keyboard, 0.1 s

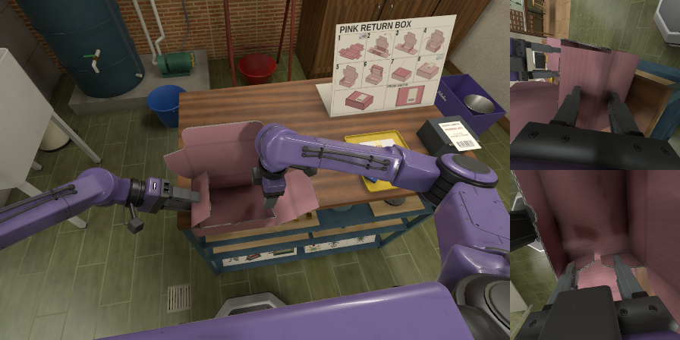R 33 593 307, -7 100 0, -15 -1 99, 59. L -170 591 281, 81 58 12, -57 82 -9, 45. Base. Head -9 57. Camera 1489, 0 84 54, 100 0 0

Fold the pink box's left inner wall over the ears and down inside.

L> d3 f1 k1 j6
